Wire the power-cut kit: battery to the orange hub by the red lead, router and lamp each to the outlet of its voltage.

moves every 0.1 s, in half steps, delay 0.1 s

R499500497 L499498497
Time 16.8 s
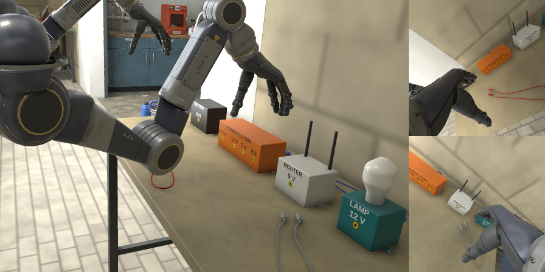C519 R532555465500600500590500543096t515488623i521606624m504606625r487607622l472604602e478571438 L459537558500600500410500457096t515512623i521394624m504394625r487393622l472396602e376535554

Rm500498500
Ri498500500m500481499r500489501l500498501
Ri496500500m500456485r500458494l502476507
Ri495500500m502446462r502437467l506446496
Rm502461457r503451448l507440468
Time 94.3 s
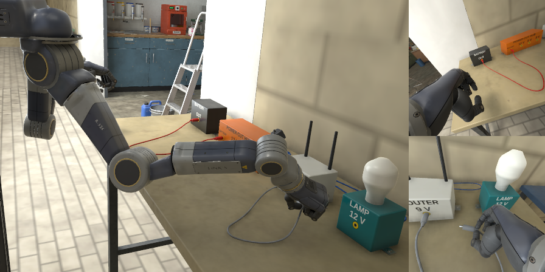C519 R567616463501589545600500496000t517535606i519554608m507543568r490541561l479540555e466589451 L410587620534592480416521451005t518468606i518438608m506457574r490460566l479461559e361611581

R500488500
hold
R497498501
hold
R495498501
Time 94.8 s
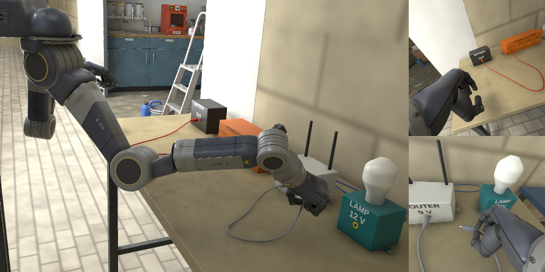C519 R567613463501589545600500496000t517535606i519554608m507543568r490541561l479540555e467588451 L410587620534592480416521451005t518468606i518438608m506457574r490460566l479461559e361611581

R474494508500506500500
R452488518500514500500t501503499i501497499e454542503
R431484533500524500500m500501499r500501499
R418482547500532500500t501504498i501497498l500500499
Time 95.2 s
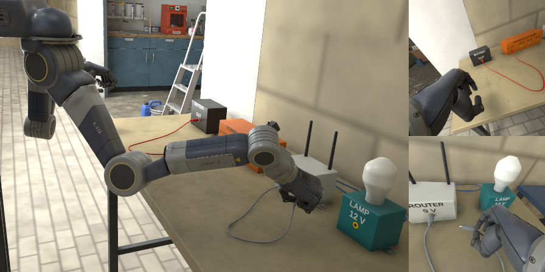C519 R562611465504589545600500491000t517535606i519554608m507543568r490541561l479540555e462593451 L410587620534592480416521451005t518468606i518438608m506457574r490460566l479461559e361611581

R417486557500536500500t500505498i500496498m500501498r500501498l500501498
R424488564499538502500m500500497r500501498
R432492567499540502500t501506497i501495497m500500497r500501497l500501498
R436494571499540502500t501507497i501494497m500500497
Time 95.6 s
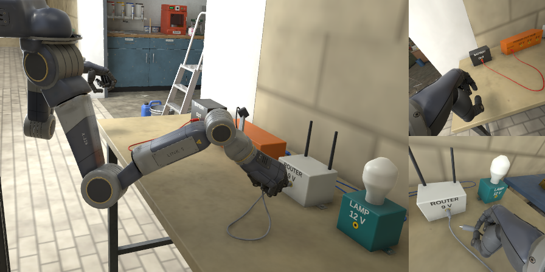C519 R545608477516589542594500465000t517536606i519553608m507545566r490542559l478541553e446605459 L410587620534592480416521451005t518468606i518438608m506457574r490460566l479461559e361611581

R441496574499540502500
R447498576500542500500l500500499
R453500579500542500500r499501499
R458502582499542502500
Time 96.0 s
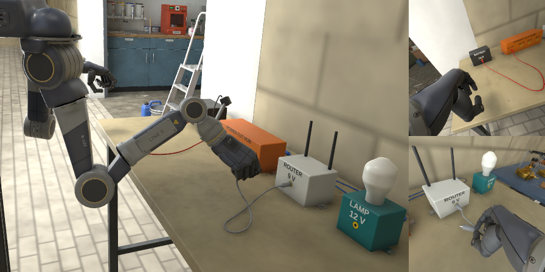C519 R534607491527590536580500441000t517536606i519553608m507545563r490543557l478541552e439609468 L410587620534592480416521451005t518468606i518438608m506457574r490460566l479461559e361611581

R464506583499542502500
R470510585499542502500e549480539
R478514587499542502500
R488518591501540503500
